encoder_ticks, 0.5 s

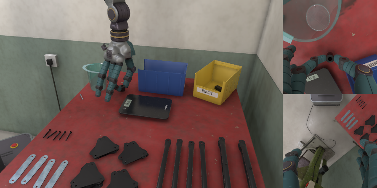R joints -21 49 2 77 -23 64 -56, 751 60 417, 0 0 -100, 0 100 0, 202, tips 0 -119 232, 37 116 235, 0 116 235, -37 116 235. L joints 72 43 11 107 -54 20 -86, 305 714 45, 0 1 -100, -34 94 1, 23, tips 0 27 231, 37 -128 231, 0 -24 234, -37 -138 227. Torso joints 232. Camera 1216 255 564, -74 46 -49, 53 85 1
1813,2606,2074,2921,1790,2775,1412,202,0,-119,232,37,116,235,0,116,235,-37,116,235,2872,2532,2174,3264,1430,2272,1073,23,0,27,231,37,-128,231,0,-24,234,-37,-138,227,232

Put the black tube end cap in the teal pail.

1813,2606,2074,2922,1790,2775,1412,202,0,-119,232,37,116,235,0,116,235,-37,116,235,2961,2427,2271,3343,1477,2320,989,8,0,21,229,37,-125,232,0,-13,231,-37,-134,229,232
